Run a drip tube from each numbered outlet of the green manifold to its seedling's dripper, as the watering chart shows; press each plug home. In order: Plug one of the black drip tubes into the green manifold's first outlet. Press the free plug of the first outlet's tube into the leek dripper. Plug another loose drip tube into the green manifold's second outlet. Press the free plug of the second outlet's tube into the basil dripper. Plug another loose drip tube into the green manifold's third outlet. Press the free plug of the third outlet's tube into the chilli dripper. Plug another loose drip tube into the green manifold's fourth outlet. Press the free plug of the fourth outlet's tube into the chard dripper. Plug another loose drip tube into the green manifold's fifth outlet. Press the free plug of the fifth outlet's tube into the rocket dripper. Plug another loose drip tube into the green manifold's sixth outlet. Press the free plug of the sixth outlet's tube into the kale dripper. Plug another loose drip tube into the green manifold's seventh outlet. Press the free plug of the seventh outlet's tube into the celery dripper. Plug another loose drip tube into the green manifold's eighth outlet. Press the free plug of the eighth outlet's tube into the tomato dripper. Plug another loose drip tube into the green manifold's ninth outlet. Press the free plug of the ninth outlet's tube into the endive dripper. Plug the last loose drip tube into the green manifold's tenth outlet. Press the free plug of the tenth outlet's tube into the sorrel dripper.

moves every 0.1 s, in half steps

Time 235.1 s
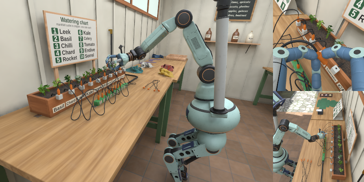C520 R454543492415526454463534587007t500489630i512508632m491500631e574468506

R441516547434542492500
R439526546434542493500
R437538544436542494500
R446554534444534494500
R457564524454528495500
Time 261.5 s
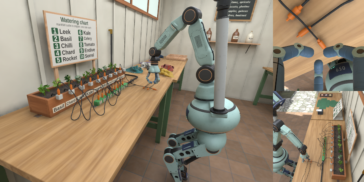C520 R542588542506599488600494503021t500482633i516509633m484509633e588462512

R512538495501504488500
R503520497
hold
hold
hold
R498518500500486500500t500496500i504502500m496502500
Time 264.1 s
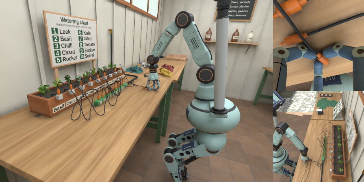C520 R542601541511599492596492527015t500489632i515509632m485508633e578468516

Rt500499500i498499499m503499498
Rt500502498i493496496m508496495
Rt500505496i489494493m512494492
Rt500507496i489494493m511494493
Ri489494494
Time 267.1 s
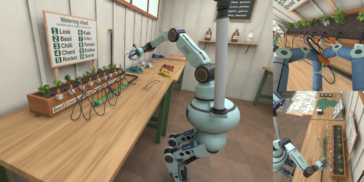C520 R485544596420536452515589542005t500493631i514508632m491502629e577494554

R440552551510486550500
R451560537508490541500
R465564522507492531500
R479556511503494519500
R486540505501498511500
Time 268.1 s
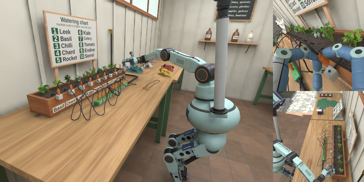C520 R474560604418512445480585549006t500493631i514508633m491502630e570529568

R500504498502500492500
R501506496506500485500
R501506496506500483500
R503506497506502483500
R503508497507502481500
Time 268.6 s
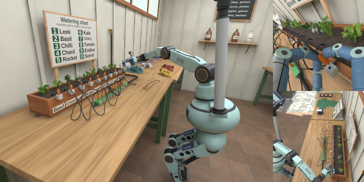C520 R474561603419524446490585552006t500493632i514509633m491503630e570524566

R501508496504500483500i489493493m508498496
R500510498503500488500m507499496
R498510500
R499508498
R499508496
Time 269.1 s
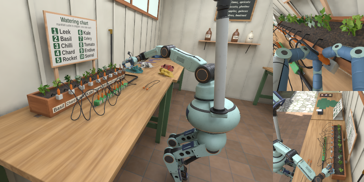C520 R474564603422532447497584554006t500493632i514508633m491502630e569523565

R499508498
R500506500
R500506500
Rt500506495i488493492m508498495
Rt500507495i486492491m509497494
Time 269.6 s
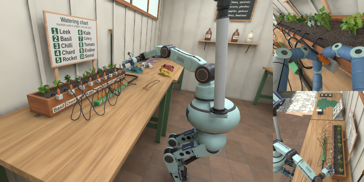C520 R474565602422532447497584554006t500493632i514508633m491502630e569523565

Rt500508494i485492490m510497493
Rm510497494
R500508500
R500512502
R500520502
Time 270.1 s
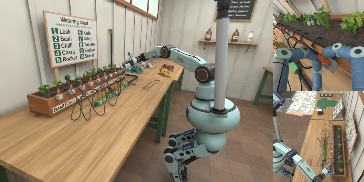C520 R474566603422532447497584555005t500492631i514507633m492502630e569523565

R500524500
R500528500
R500532502
R498530501
hold
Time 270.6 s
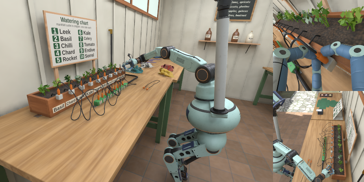C520 R474569603421532447497584555007t500490632i516504632m492500630e569525566

hold
R500512500i485495491m509498494
R500506500t500506496i488497493m505500496
R500504500t500498499i495501497m498505500
R500502502t500492501i500503500m493507503
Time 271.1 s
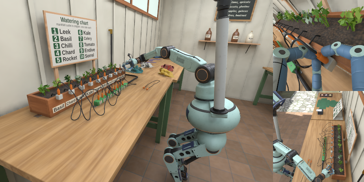C520 R474568603422532447497584555009t500489632i516505632m491501629e569524566

R503496505t500492501i500504500m492508503
R508490508t500493501m493508503
R515480514t500498500i499504500m496506502
R522472518i500502500m499502500
R537462524506502500500i500501500m501500500
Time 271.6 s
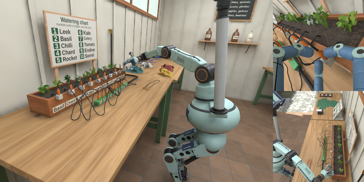C520 R478564606422532447498584555022t500482632i515510633m483510633e571524567

R552450530516506500500i500499500m501499500
R563434537538504505500m501499500
R565424535556496508500
R552426523568488509500
R536442505572482508500
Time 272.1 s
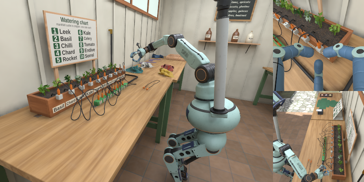C520 R493546615420547463490550586020t500482632i515509632m484509633e580501562

R527466484571474504500
R527486468570466499500
R526500455566460498500
R525508449565456496500
R524516446563452495500
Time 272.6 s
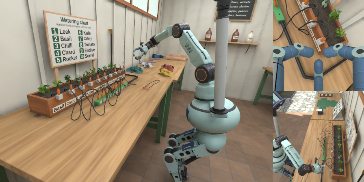C520 R500545605430566474458491590020t500482632i515509632m484509633e583483547

R524520444559450494500
R524520444555446495500
R525522442555444495500
R523526442551442494500
R523526440550438492500
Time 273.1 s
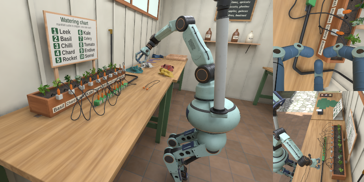C520 R507552589444580480421456543020t500482632i515509632m484509633e585472533

R523528442547436493500
R523528444543436494500
R523528444541434494500
R521530443539434493500
R520532445537432493500
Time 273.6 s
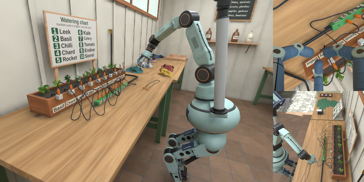C520 R514560574459590484415456472020t500482632i515509632m484509633e587466522

R522534448534430494500
R521536450531430493500
R519538449529428493500
R517542451526428494500
R518544453524428494500
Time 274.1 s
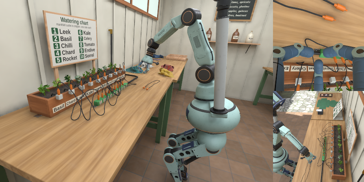C520 R519571560473596488453476415020t500482632i515509632m484509633e588463516

R518552455522426493500
R517560459519426490500
R513566464515432489500
R509566473508444492500
R506556485504462493500
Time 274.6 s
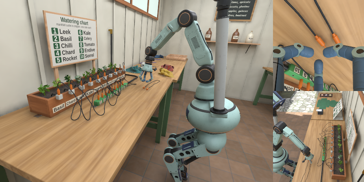C520 R523588551487599489510490401020t500482632i515509632m484509633e582466516

R501538494501480494500
R500518498500492498500
hold
R500500500500500500500
hold
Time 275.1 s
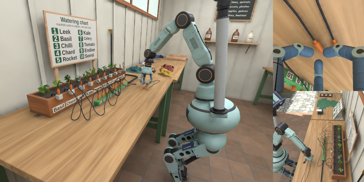C520 R524591550490599489516491402020t500482632i515509632m484509633e579468518

R500502502t500496500i504502500m496502500
R497518503
R495534505500502500500
R495544505
R495540503
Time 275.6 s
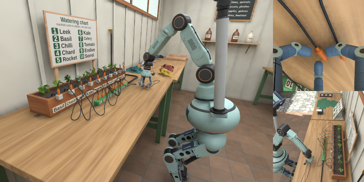C520 R523599551490599489515490402028t500478632i519511633m481511633e576471521

R498524500
hold
R500504498
hold
Rt500499502
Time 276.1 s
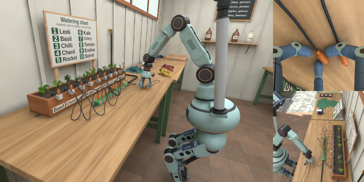C520 R522600551490599489515491402028t500478632i519511632m481511633e574473522

Ri501501501
Rt500504502i497498501m505497500
Rt500504501
Rt500504500i496498500
Rt500503500i496497500m505497500
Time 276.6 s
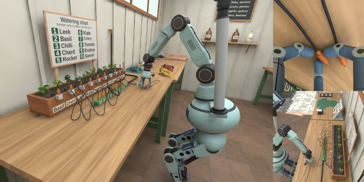C520 R522600551490599489515491402019t500483632i516509632m485509633e574473522

Rt500503500i496498500
Rt500503501i498499501m501500500
Rt500503501i501501500
Rt500504500
Rt500500499i497498498m504498497
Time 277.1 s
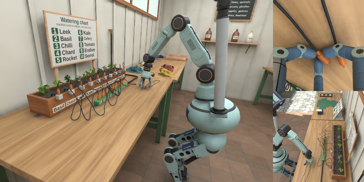C520 R522600551490599489515491402015t500488632i515509632m486508633e574473522

Rt500503497i492495495m509495494
Rt500506495i487493492m513493491
Rt500507496i487493492m512494492
hold
Rt500505497m511497493
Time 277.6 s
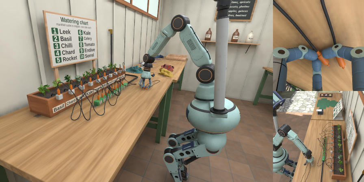C520 R522601551490599489515490402008t500490630i513508631m491502630e574473522

Rt500505497i487492492
hold
hold
R498490500500508502500
R498474500497518503500t500506497
